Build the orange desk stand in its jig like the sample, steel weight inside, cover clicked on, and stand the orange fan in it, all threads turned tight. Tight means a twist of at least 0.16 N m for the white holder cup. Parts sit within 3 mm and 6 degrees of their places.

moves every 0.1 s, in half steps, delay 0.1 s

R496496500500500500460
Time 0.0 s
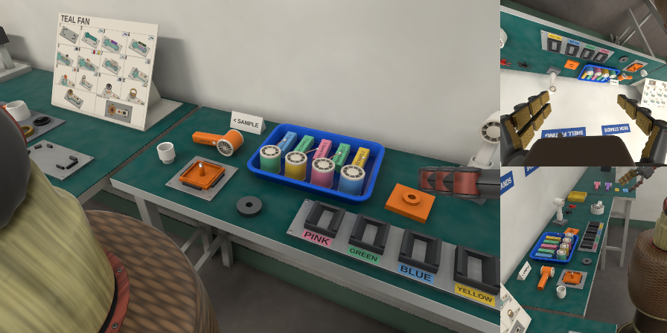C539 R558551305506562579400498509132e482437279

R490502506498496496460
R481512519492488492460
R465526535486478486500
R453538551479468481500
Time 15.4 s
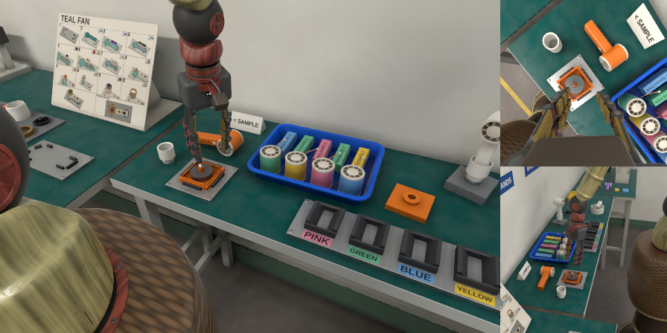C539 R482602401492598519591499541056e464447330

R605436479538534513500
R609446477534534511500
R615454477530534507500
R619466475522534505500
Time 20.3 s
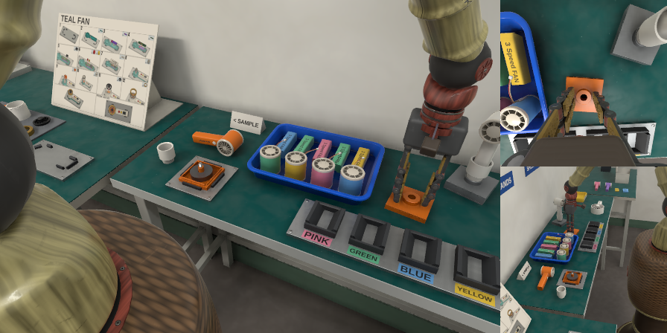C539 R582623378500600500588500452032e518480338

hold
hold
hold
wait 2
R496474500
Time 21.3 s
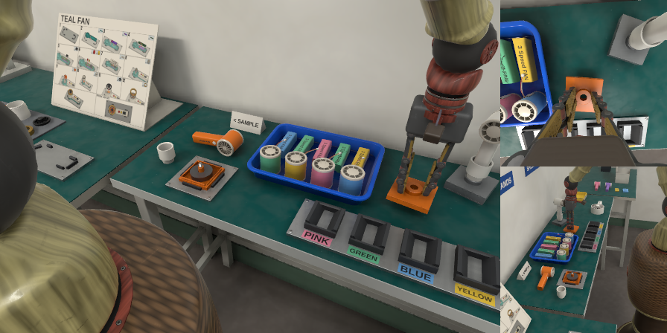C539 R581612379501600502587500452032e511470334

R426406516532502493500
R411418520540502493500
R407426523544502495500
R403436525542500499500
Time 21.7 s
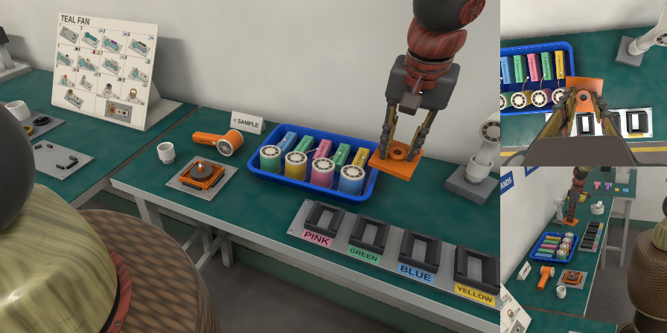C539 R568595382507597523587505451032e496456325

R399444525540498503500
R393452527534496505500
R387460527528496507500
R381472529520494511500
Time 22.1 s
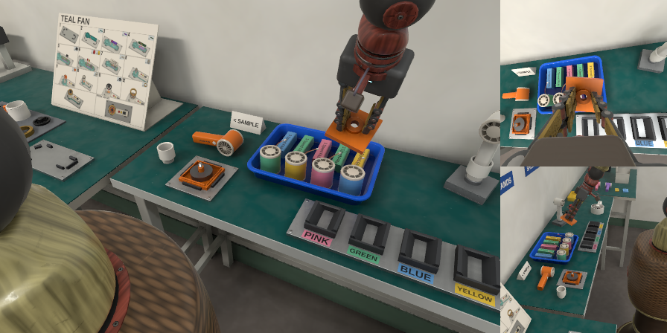C539 R544581388507586551587520455032e472449311

R379484527510492514500
R379496527500492514500
R379506527492492514500
R381520525482490510500
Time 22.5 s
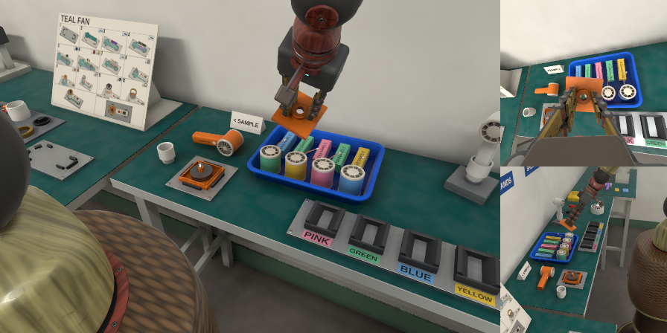C539 R518579394498583555587529459032e462447308

R383532523474488509500
R387542523466490505500
R393548521462490501500
R398554519460490495500
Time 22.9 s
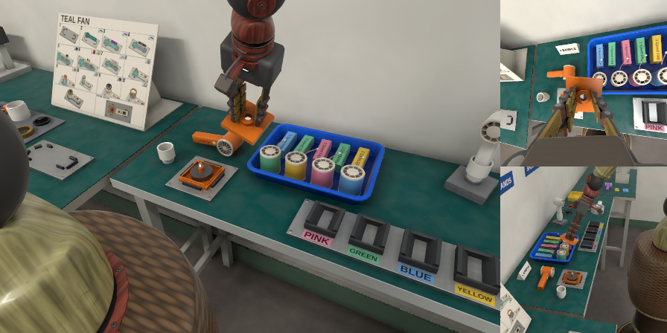C539 R493587400492593536588524459032e462442321

R404560519460492491500
R414564516464494489500
R426566512470494489500
R452556505480496493500
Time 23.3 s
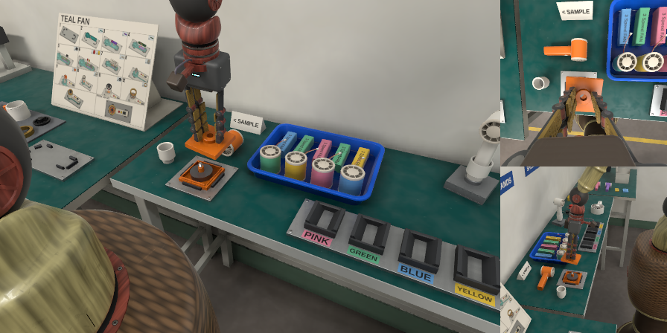C539 R473601404498600507592505461032e458446345

R480544501492500496500
R498524498
hold
hold
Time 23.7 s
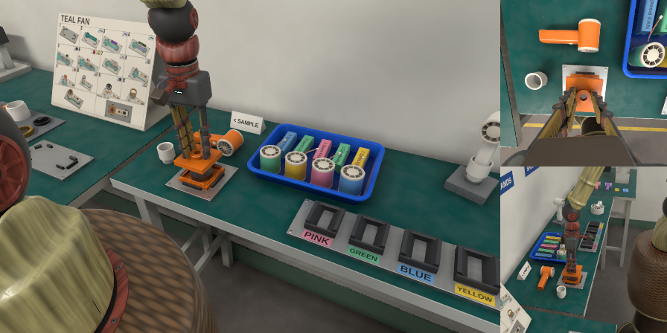C539 R468610405500600500592500461032e458450351

hold
hold
R500498498
hold
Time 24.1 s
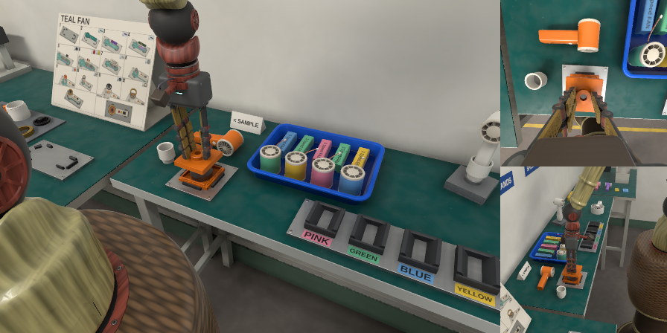C539 R468610405500600500592500461032e457450351

R504498496
hold
hold
hold
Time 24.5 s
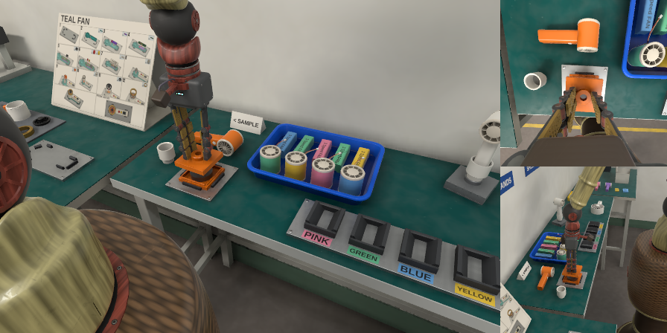C539 R469610405500600500592500461032e458450351

R502510496500498500500
R504522498
R504528498500500502500
R502524500
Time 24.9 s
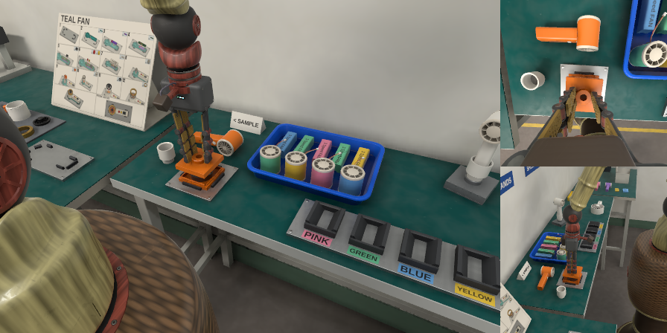C539 R469614405500600500593500462032e459453354

R500516496
R500508496
hold
hold
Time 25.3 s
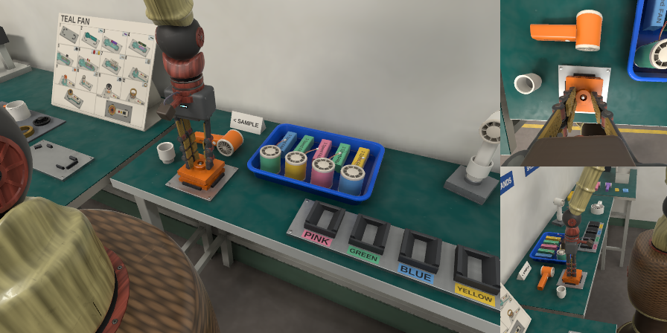C539 R469617405500600500592500462032e459455356

hold
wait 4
R500498498
R500502498
R500508496
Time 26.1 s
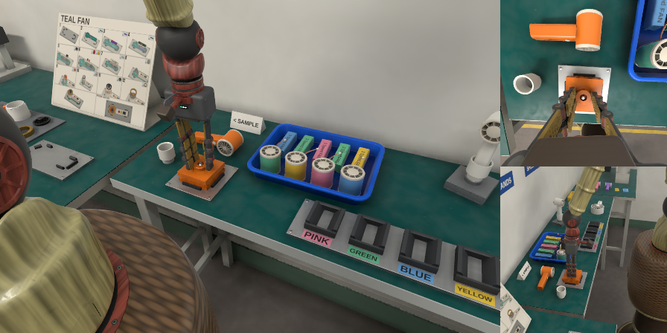C539 R469618405500600500592500462032e459455356

R500510496
R502508498
R502510498
R502514498
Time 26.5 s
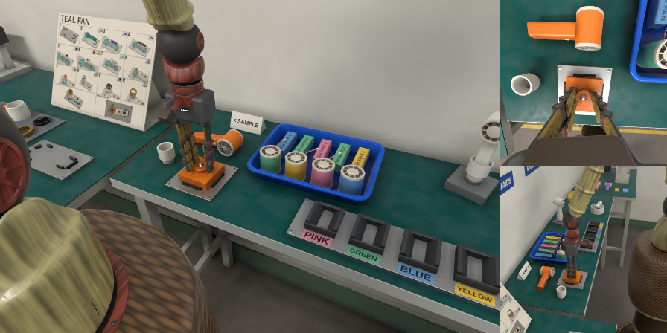C539 R469619405500600500592500462032e460456357

R502518498
R502520498
R502524498
R502528498
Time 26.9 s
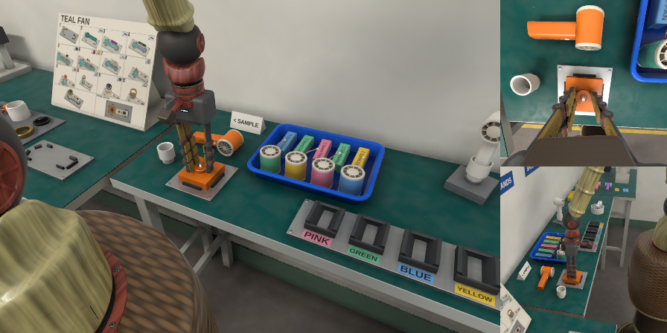C539 R469619405499600500592500462032e460457358

R502530498
R502498500
R502498498
hold
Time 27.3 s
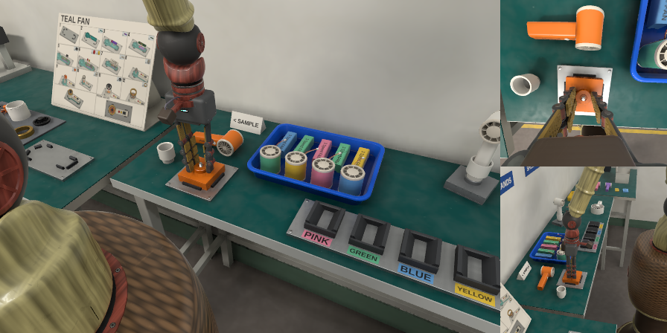C539 R469619405499600499593500462032e460457357

hold
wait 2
R502494496
R502492496
hold
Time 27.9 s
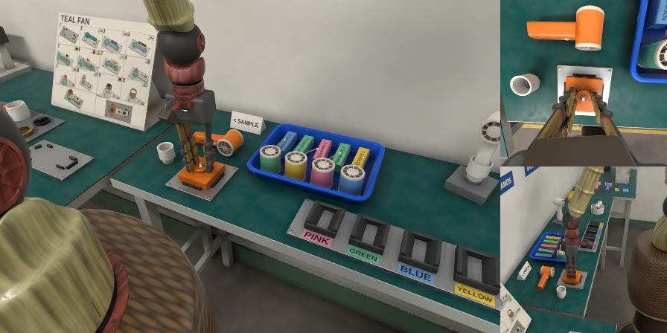C539 R469619405499600500592500462032e460456357

R500492498500500498500
hold
hold
hold
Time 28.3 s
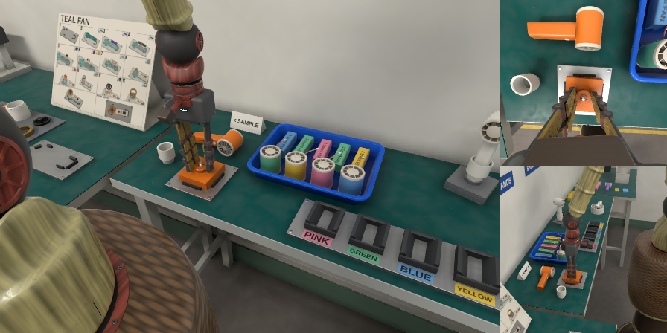C539 R469619405500600500592500462032e459456357

R502498498500502500534
hold
R502498498500502500500
R502498498500504500500
hold
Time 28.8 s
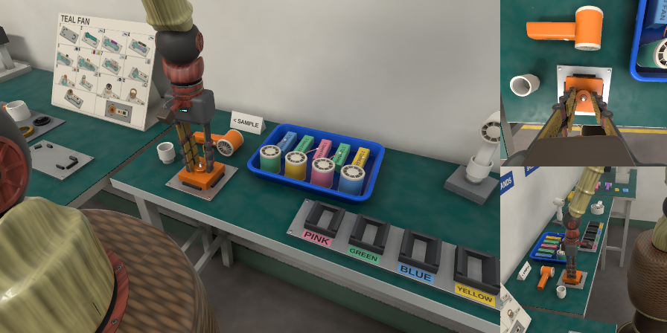C539 R469619405500600500592500461034e459456357

R500494496
R500476496502498500500
R498454498502494502500
R488428506508490506500
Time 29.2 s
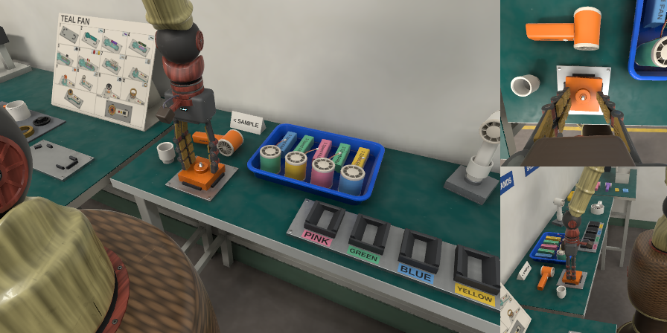C539 R469616405500600500592500461065e459453354

R474416517518488509500
R455420533528480515500
R437438548530470517500
R426472560514464506500
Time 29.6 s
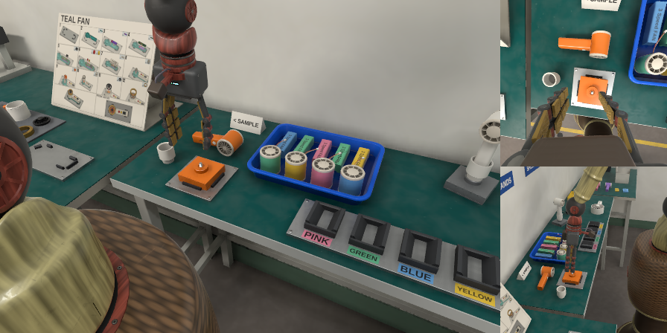C539 R462600410491598515596513474066e455445340

R422504562492464492500
R432530556478470485500
R451542539475478481500
R474540517484488484500
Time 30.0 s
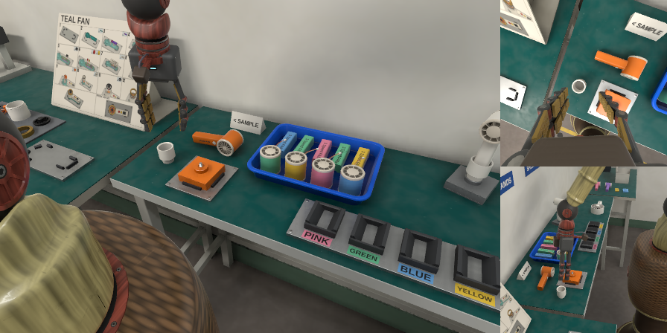C539 R446603423495600506600505497066e447451356

R492530502
R502514494500500500500
R502502494
hold
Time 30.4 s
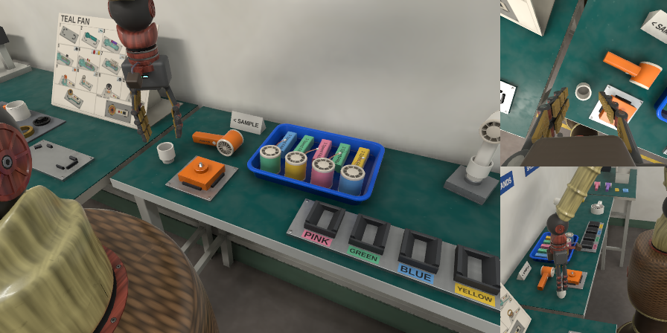C539 R444609424500600500600500500066e445455360

hold
hold
hold
R502512498
